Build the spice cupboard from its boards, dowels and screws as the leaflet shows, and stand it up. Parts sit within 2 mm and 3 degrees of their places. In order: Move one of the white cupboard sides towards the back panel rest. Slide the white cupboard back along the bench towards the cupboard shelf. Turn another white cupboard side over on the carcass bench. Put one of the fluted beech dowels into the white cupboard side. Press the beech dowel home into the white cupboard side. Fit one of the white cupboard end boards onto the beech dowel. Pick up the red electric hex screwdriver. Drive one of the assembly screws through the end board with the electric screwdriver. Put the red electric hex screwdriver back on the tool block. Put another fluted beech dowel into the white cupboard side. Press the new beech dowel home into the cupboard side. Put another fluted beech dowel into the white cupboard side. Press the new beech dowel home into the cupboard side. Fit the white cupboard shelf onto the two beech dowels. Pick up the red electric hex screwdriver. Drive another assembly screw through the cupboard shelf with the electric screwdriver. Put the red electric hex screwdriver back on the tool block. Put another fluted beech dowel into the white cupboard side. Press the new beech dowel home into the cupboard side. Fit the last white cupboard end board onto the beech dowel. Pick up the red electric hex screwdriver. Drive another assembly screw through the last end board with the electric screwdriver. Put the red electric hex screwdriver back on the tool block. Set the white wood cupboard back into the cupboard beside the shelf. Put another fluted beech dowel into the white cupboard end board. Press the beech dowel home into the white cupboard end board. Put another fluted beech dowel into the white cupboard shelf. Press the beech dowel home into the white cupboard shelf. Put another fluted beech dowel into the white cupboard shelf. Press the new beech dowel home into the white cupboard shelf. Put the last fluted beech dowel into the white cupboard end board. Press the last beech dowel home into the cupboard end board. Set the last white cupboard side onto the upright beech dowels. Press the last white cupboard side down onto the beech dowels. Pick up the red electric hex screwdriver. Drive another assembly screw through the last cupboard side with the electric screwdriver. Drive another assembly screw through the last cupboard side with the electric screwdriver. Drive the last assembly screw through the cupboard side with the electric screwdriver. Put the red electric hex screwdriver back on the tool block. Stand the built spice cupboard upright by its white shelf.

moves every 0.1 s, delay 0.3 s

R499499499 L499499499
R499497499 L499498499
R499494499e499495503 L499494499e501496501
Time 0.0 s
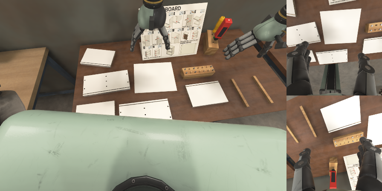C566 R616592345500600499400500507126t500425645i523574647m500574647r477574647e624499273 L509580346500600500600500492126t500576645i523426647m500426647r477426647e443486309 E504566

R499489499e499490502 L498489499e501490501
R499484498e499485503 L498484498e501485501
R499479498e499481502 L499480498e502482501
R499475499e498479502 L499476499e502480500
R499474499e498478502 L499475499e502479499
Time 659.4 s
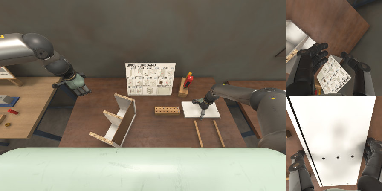C558 R621711351500600501500499600126t500411636i523588638m500588637r477589638e615583300 L414624347492597524457475587034t500526645i523475647m500475647r477475646e368532283 E500557

R500497499i500499500r500499500
R500497499
hold
hold
Rt500501501i500498501m500497502r500498501
Rt500505503i500495503m500493504r500495503
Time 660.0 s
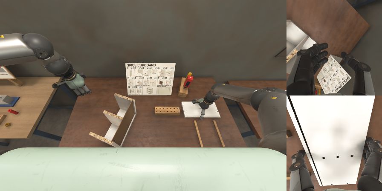C558 R621711351500600501500499600126t500412637i523586639m500586639r477586639e615582300 L414624347492597524457475587034t500526645i523475647m500475647r477475646e368532283 E500557

Rt500508506i500491506m500490506r500491506
Rt500511507i500489507m500488506r500489507
Rt500508504i500499501m500499501r500501500
Rt500517507i500494502m500492503r500494502
Rt500535510i500485505m500482506r500485505
Rt500549510i500474508m500471509r500474508
Rt500548509
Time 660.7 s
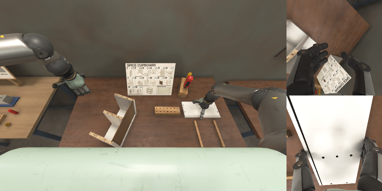C558 R622710352500600501500499600126t500416641i523581643m500581643r477581643e616582300 L414624347492597524457475587034t500526645i523475647m500475647r477475646e368532283 E500557

Rt500550509i500472508m500469509r500472508
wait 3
R500496499
R500490499e504491501
R500483500e508486499
R499479499e509485499
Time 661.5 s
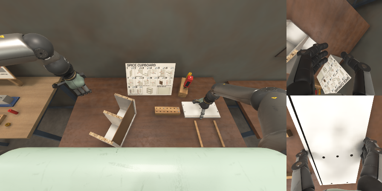C558 R622710352500600500500500600126t500419642i523580643m500581643r477581643e615582300 L414624348492597524457475587034t500526645i523475647m500475647r477475646e369532283 E500557

R499478499
R499481499
R500488499
hold
hold
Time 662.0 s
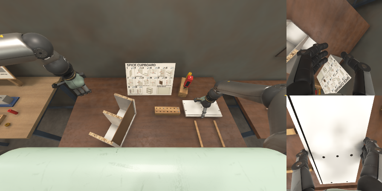C558 R621703351500600501500499600126t500419642i523580643m500580643r477580643e620575298 L414624347492597524457475587034t500526645i523475647m500475647r477475646e368532282 E500557

R493490498500498499500
R485480496500495499500t500549509
R477469495501492500500
R472463493500490500500
R469458493500489500500e508475498
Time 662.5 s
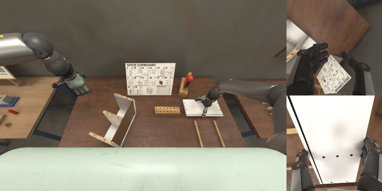C558 R620699351500600500499500600126t500419642i523580643m500580643r477580643e622572297 L414624347492597524457475587034t500526645i523475647m500475647r477475646e368532282 E500557

R468458493500488500500e506477499
R468458493500488499500e503478501
R467457493500488499500
R467457493500488500500
R467458492499488500500
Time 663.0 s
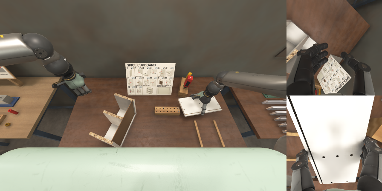C558 R606680348500600501480499598126t500418642i523580643m500580643r477580643e628560294 L414624347492597524457475587034t500526645i523475647m500475647r477475646e368532283 E500557

R466459494499488500500
R464460495500487500500
R462463496500486499500e487482515
R459465498500486499500e482481520
R457468500499485500500e479485522
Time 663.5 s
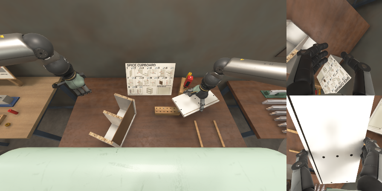C558 R588658345500600502458498591126t500418642i523580643m500580643r477580643e629550294 L414624347492597524457475587034t500526645i523475647m500475647r477475646e368532283 E500557

R455471502500483500500e475486524
R454475502500483500500e471485525
R452476504500483500500t500548509m500469509r500473508e466480526
R452477505500482500500e461476525
R453478505501482500500e461479522
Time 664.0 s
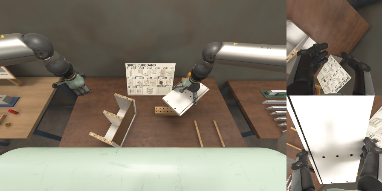C558 R566641345500600501434499575126t500418642i523580643m500580643r477580643e621542303 L414624347492597524457475587034t500526645i523475647m500475647r477475646e368532283 E500557

R453478504501483500500e461484520
R453477504501483500500e459485518
R454478504500483500500e456477514
R453477504501482500500e454476511
R454477504501482500500e457481508
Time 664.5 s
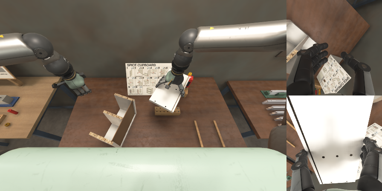C558 R540630348500600502413499549126t500418641i523579643m500580644r477580643e601531315 L414624347492597524457475587034t500526645i523475647m500475647r477475646e369532282 E500557

R454478503501483500500e457487507
R457479504501484500500e459489505
R461481503501485500500e462491503
R472485502501489501500e471493501
R483490501501493501500e481496500
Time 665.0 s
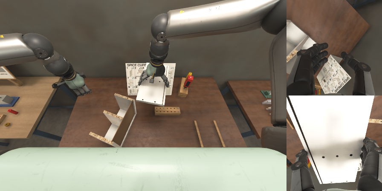C558 R514619351500600502402499518126t500418641i523579643m500580644r477580643e578520320 L414624347492597524457475587034t500526645i523475647m500475647r477475646e369532282 E500557

R493494500e489498500
hold
hold
hold
R501498498500500500500
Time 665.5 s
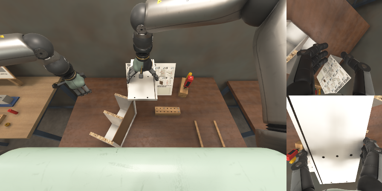C558 R500613353499600502400499500126t500418641i523579643m500580644r477580643e566517321 L415624347492597524457475587034t500526645i523475647m500475647r477475646e369532282 E500557

hold
B499502498
B495507493
B489515486
B483524480
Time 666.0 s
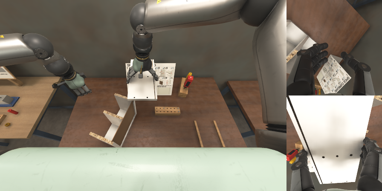C558 R500613353499600502400499500126t500418641i523579643m500580644r477580643e565517321 L415624347492597524457475587034t500526645i523475647m500475647r477475646e369532282 E500557

B478533473
B473540467
B469545462
B467549458
B466553456
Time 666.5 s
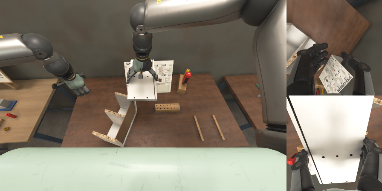C558 R500613352499600502400499500126t500418641i523579643m500580644r477580643e564516320 L414624346492597524457475587034t500526645i523475647m500475647r477475646e367532281 E500557

B464556453
B463556452
B463556452
R501497498 B464555454
B467551457
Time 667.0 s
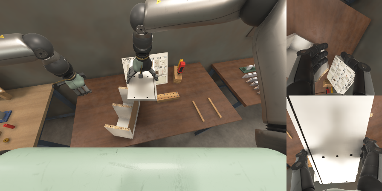C558 R500613353499600502400499500126t500418641i523579643m500580644r477580643e565517321 L414624347492597524457475587034t500526645i523475647m500475647r477475646e369532282 E500557

B469547460
B472542465
B476535470
B482527477
B487519483
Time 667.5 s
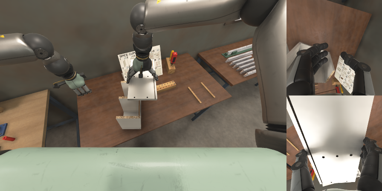C557 R500613353499600502400499500126t500418641i523579643m500580644r477580643e566517322 L415624348493597525457475587034t500526645i523475647m500475647r477475646e370532284 E500557

B492511490
hold
hold
hold
hold
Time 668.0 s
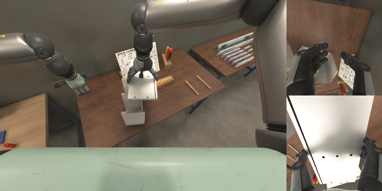C557 R501613353499600502400499500126t500418641i523579643m500580644r477580643e567517322 L415624348493597525457475587034t500526645i523475647m500475647r477475646e371531284 E500557

hold
L505497500500507496500t500502500i500498500m500499500r500498500
L513494504500514492500t500503500i500497500m500497500r500497500
R502498499 L519493507501520489500
L523492509502525486500
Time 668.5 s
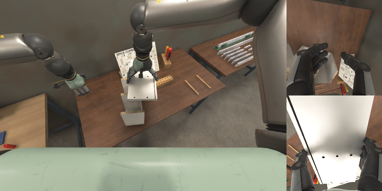C558 R500613352499600502400499500126t500418641i523579643m500580644r477580643e565517321 L414624347492597524457475587034t500526645i523475647m500475647r477475646e369532282 E500557

L525491510504528484500
L524491510506528484500
L523492510508527484500
L524492510510526484500e499506500
L524492510512525483500e499505501
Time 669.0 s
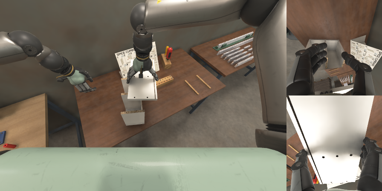C558 R500613353499600502400499500126t500418641i523579643m500580644r477580643e565517321 L425621352523594524489478597039t500529645i523472647m500472647r477472646e365536276 E500557

Rt500547509i500473508m500469508r500475507 L525492510513524483500
L525492510515523483500
L525493510516522483500
L525493510518520482500
L525493511519519482500
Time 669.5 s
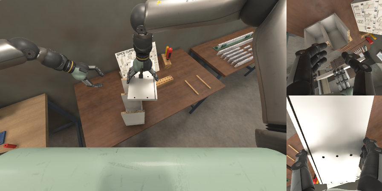C558 R500613353499600502400499500126t500418641i523579643m500579644r477580643e566517321 L439617358561577520526457586040t500529645i523472647m500472647r477472646e364540276 E500557

L524493510520517482500
L526493510521516481500
L526493510522514480500
L526493510522512480500
L526493510522510481500
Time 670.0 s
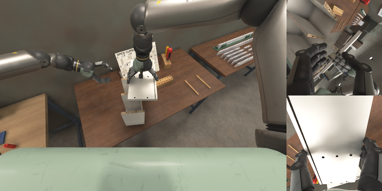C558 R500613353499600502400499500126t500417641i523579643m500579644r477579643e566517321 L452612365587547512534422553040t500529645i523472647m500472647r477472646e367547283 E500557

L525494509521508481500
L519495506517505484500
L513497503511502490500
L507497501505500495500
L503498499502500498500
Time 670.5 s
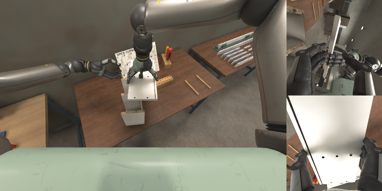C558 R500613353499600502400499500126t500417641i523579643m500579644r477579643e566517321 L466608371600510502509401510040t500529645i523472647m500472647r477472646e376563294 E500557

hold
hold
hold
hold
Rt500549510i500474507m500470508r500476507 L503499498
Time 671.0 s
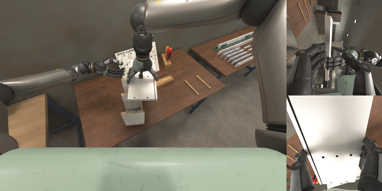C558 R500613353499600502400499500126t500417641i523579643m500579644r477579643e565517321 L469607372600500500500400499040t500529645i523472647m500472647r477472646e379570296 E500557

L504498498
hold
hold
hold
L507507500
L514514502
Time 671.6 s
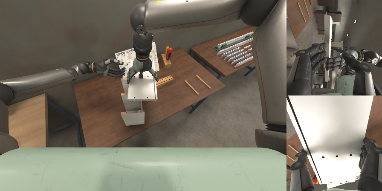C558 R500613352499600502400499500126t500417641i523579643m500579644r477579643e565517321 L470607372600500500500400499040t500529645i523472647m500472647r477472646e379569296 E500557

L524514502
L531510501
L536506499
L538501499
L537498498
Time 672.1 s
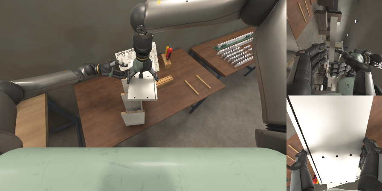C558 R500613353499600502400499500126t500417641i523579643m500579644r477579643e566517321 L477613373600499500499400499040t500529645i523472647m500472647r477472646e383573299 E500557

L534498498
L526499498
L518499498
L509499499
hold
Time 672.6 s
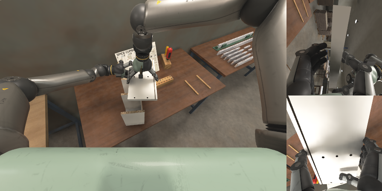C558 R500613352499600502400499500126t500417641i523579643m500579644r477579643e565517321 L495614373600499500499400499040t500529645i523472647m500472647r477472646e391575305 E500557

L501498498
hold
Lt500499500i500502500m500502500r500501500
Lt500496500i500505500m500505500r500504500
hold
